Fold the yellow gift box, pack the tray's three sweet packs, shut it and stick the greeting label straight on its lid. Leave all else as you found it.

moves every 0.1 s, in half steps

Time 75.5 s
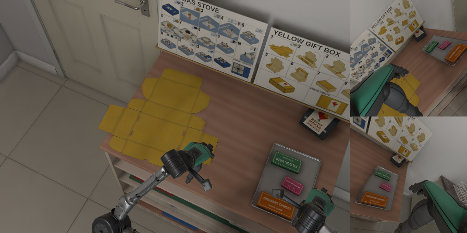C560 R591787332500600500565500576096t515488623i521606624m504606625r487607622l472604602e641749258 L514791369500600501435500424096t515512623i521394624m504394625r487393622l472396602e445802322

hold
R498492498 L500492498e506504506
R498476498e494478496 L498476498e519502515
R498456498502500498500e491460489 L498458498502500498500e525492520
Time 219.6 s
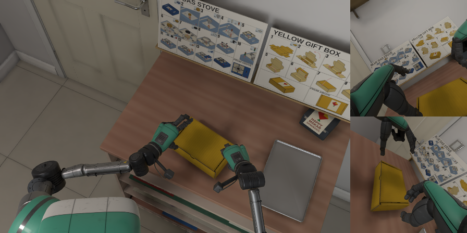C560 R542817385506596526467477592028t515526625i524569626m506569626r490541566l478539559e557807274 L499812411544575549459566437096t515512623i524394624m506394625r490460566l478461559e385813368

R504484496t500501499i500497499m500497499
Rt500508498i500493499m500495498r500500499l501500499
R500500500500500500500t500501500i500499500m500499500r500499500l501500501
hold
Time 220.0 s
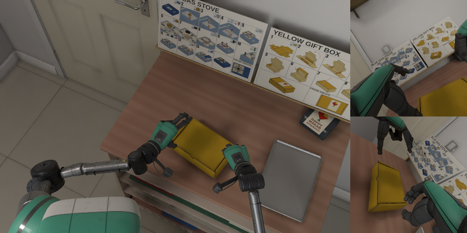C560 R542817385506596527468476592021t515529624i524564625m506565625r490540566l479539559e558807273 L498812411544575549459566437096t515512623i524394624m506394625r490460566l478461559e384813368

hold
R500500500t500499500i500501500m500501500
L498498498
hold
hold
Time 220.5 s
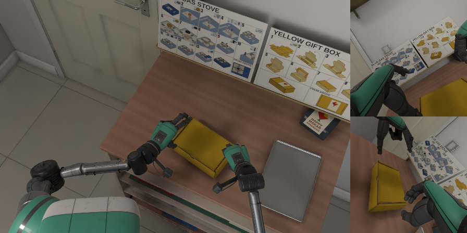C560 R542817385506596527468476592024t515527624i524566625m506566626r490540566l479539560e558807273 L498811411544575549459566437096t515512623i524394624m506394625r490460566l478461559e384813368

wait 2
B501497500
B505488500
B510475500
B514461500
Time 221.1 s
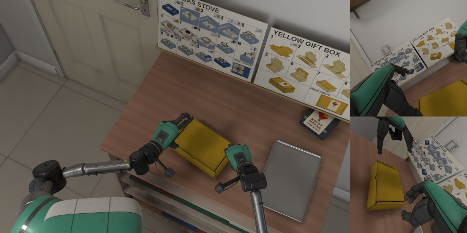C560 R546816385507596527468477592024t515527624i524566625m506567626r490540566l479539560e563807272 L501811411545575549460566437096t515512623i524394624m506394625r490460566l478461559e389813368

B518451499
B521443499
B523440499
B523440500
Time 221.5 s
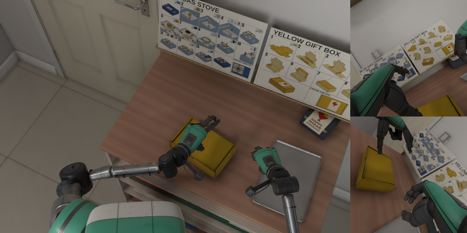C560 R571817382506596527468476592024t515527624i524566625m506567626r490540566l479539560e586807270 L527811408544575549459566437096t515512623i524394624m506394625r490460566l478461559e413813365

B521443499
B519449499
B515459499
B511471500
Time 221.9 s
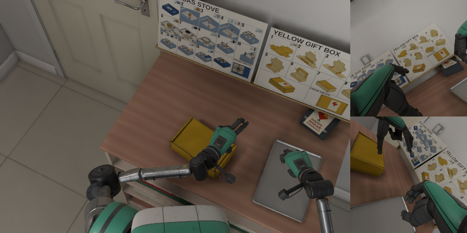C560 R595817379506596527468476592024t515527624i524566625m506567626r490540566l479539560e608807267 L550812405544575549459566437096t515512623i524394624m506394625r490460566l478461559e435813363

B506485500
hold
hold
hold
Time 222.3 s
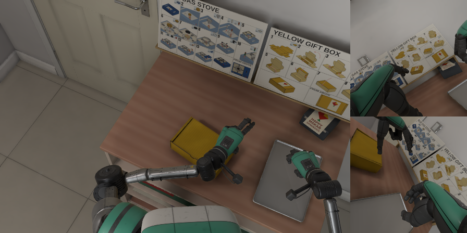C560 R597817379506596527468476592024t515527624i524566625m506567626r490540566l479539560e612807267 L553811405544575549459566437096t515512623i524394624m506394625r490460566l478461559e439813363

L500500498
hold
hold
hold
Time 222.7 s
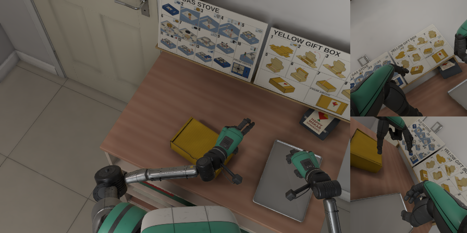C560 R598817379506596527468476592024t515527624i524566625m506567626r490540566l479539560e612807267 L554812405544575549459566437096t515512623i524394624m506394625r490460566l478461559e439813363

hold
hold
hold
hold
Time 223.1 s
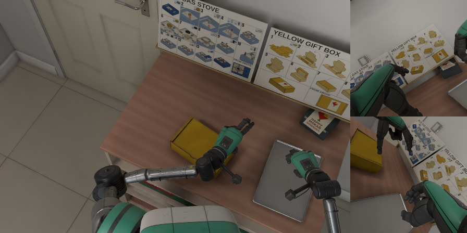C560 R598817379506596527468476592024t515527624i524566625m506567626r490540566l479539560e612807267 L553812405544575549459566437096t515512623i524394624m506394625r490460566l478461559e439813363

hold
hold
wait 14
R509506517508512503500 L475504512497512510500
R518514531516526503500 L450510523495526520500
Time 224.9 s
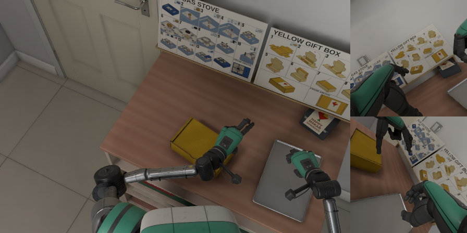C560 R598817380507596529471474592024t515527624i524566625m506567626r490540566l479539560e612807267 L552812405544576548456564438096t515512623i524394624m506394625r490460566l478461559e437811363

R519520541518532505500 L434510531494532526500
R519518541518532503500 L434510531494532526500
R521520542518534503500 L438508532492532526500
R523520542520534503500 L440510532492532526500
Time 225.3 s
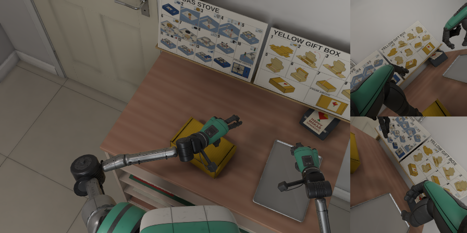C560 R603821389511592538493463592024t515527624i524566625m506567626r490540566l479539560e607813269 L539814412538585535433552447096t515512623i524394624m506394625r490460566l478461559e421797366

R521520542520534503500 L440510532492532526500
R521520542518534501500 L441508534492532526500
R519520543516536499500 L443506534492532524500
R519518543516536499500 L445506536492532524500
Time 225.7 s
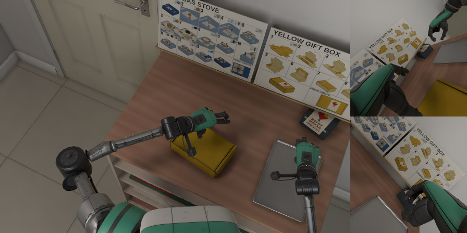C560 R608825398519587545516452586024t515527624i524566625m506567626r490540566l479539560e598821274 L526816419529593523415536462096t515512623i524394624m506394625r490460566l478461559e414784367

R519518541518534499500 L445508534492534526500
R519518539518534497500 L449508535492534526500
R517520537521532493500 L452508533492534526500e519488515
R516518535523530492500 L451508535494532524500
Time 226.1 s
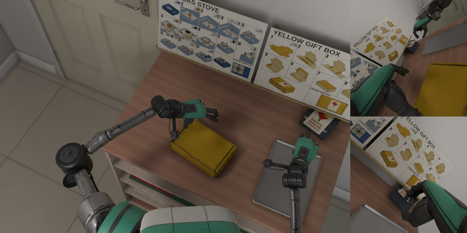C560 R612828406532581550534441573024t515527624i524566625m506567626r490540566l479539560e585827282 L515818426516598513404518481096t515512623i524394624m506394625r490460566l478461559e416781369

R516520533525530490500e438514534 L453506535494532524500
R516518533525530490500e447504536 L455506537494532526500
R516516533525528488500e461496537 L457508537494532526500
R516518533525524486500e475490538 L457510537494532526500
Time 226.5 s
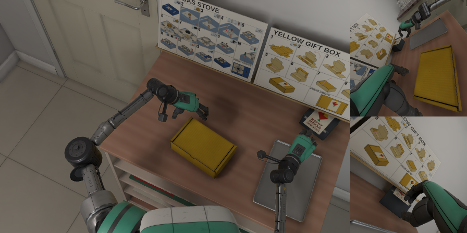C560 R616832413547569554543428555024t515527624i524566625m506567626r490540566l479539560e574829289 L504820433501600506400501502096t515512623i524394624m506394625r490460566l478461559e424779374

R522518536527518482500e499480538 L459508537494532526500
R526516534527510480500e519470537 L464508534494530524500
R523508522517504485500 L477506520497518516500
R511500509508500495500
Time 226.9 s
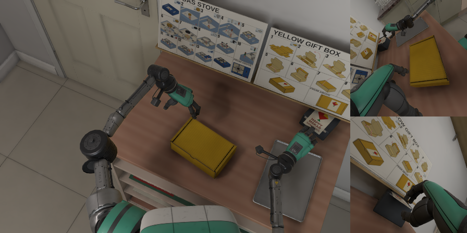C560 R621835420560554560537416538024t515527624i524566625m506567626r490540566l479539560e576824296 L497822439487599503403487522096t515512623i524394624m506394625r490460566l478461559e435777378

hold
hold
hold
hold
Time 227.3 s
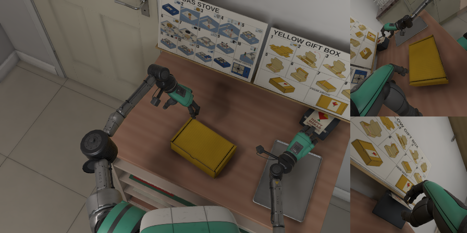C560 R621834420559553561537415537024t515527624i524566625m506567626r490540566l479539560e576824297 L496822439487599503403486522096t515512623i524394624m506394625r490460566l478461559e435776378

R500500498
hold
hold
L500500500500502500500
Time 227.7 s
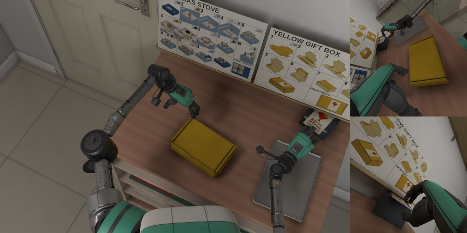C560 R621835420559553561537415537024t515527624i524566625m506567626r490540566l479539560e576824296 L496822439487599503403486522096t515512623i524394624m506394625r490460566l478461559e435776378

L500500500
hold
R507500511
R518502527500502500500
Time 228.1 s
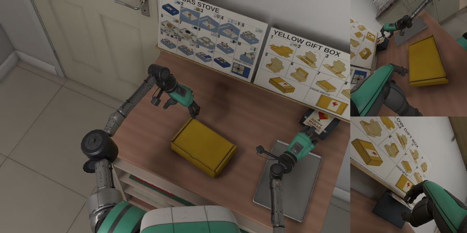C560 R622835421559553561537415538024t515527624i524566625m506567626r490540566l479539560e576823297 L496822439487599503404486523096t515512623i524394624m506394625r490460566l478461559e435777378

R524502534500504500500
R522500528i500499500m500498500
R519500521t500504500i500495500m500495500
R517498515m500495500
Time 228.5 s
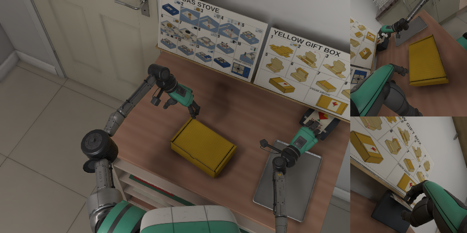C560 R626835427560553560538415537021t515528624i524564625m506564626r490540566l479539560e577817305 L496822439487599503404486523096t515512623i524394624m506394625r490460566l478461559e435776378

R509498509t500504500i500495500m500494500
R504496504t500504500i500495500m500494500
Ri500495500m500494500
Rt500504500i500494500m500494500
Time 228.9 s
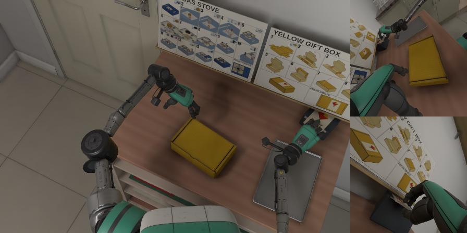C560 R628835428560553560538415537009t515533624i524558626m506557626r490540566l479539560e577815307 L496822439487599503404486523096t515512623i524394624m506394625r490460566l478461559e435776378

R500498498t500504501i500494500m500494500
Rt500504500i500494499
Rt500505500i500496500
R500500500t500504499m500498499
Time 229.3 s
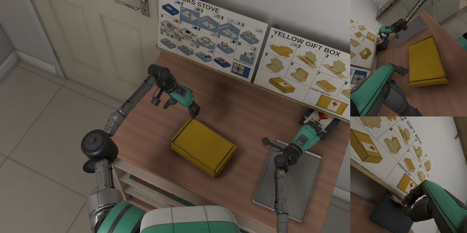C560 R628835428560553560538415537001t515536625i524552626m506552626r490540566l479539560e577815307 L496822439487599503404486523096t515512623i524394624m506394625r490460566l478461559e435776378

Rt500507497i499497498m500495497r500501498l500500498
Rt501511496i498494497m500493496r500500497
Rt501511496l500500497
Rr500500497
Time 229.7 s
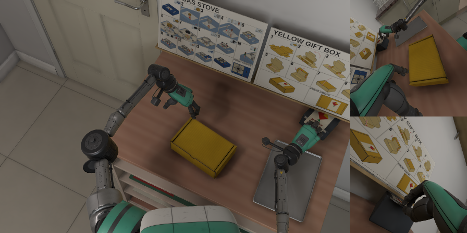C560 R628834428560553560538415537000t516538624i524552625m507552626r491540564l479539558e577815307 L496822439487599503404486523096t515512623i524394624m506394625r490460566l478461559e435776378

Rr500500497l501500498
Rr500500497l501501498
Rr500500497l500501498
hold
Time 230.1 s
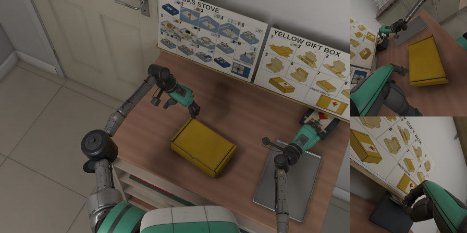C560 R628834428561553560538415537000t516539624i524552625m507552626r491540560l479540555e577815307 L496822439487599503404486523096t515512623i524394624m506394625r490460566l478461559e435777378

R500492500496500504500r499500497l500500498
R504476504489500511500
R506456504483500519500r500501498l500501498
R504440500478500523500e502498502 L500498500
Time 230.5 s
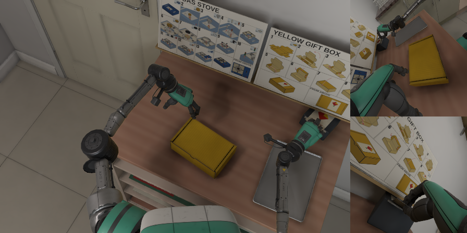C560 R628831429557561556544420542000t515539624i524551625m507551625r490540557l479541553e576815307 L496822439487599503404486523096t515512623i524394624m506394625r490460566l478461559e435777378

R498428494476500524500e516488503
R489420487474500526500r499502499l500501499e532476506
R483418485472500528500e539464511
R479418483472500528500e545450517
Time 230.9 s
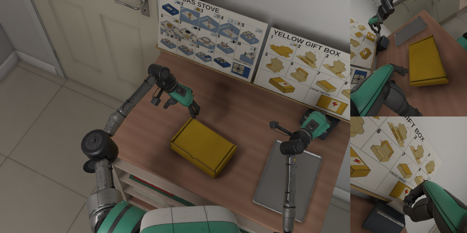C560 R626816426544578544557438554000t515540624i524551625m507551625r490542556l478542551e581811308 L496822439487599503404486523096t515512623i524394624m506394625r490460566l478461559e435776378

R461434483476498522500e539456513
R431464485487496511500e530474500
R407496487496496504500e523492492
R397504489500496502500e513498493
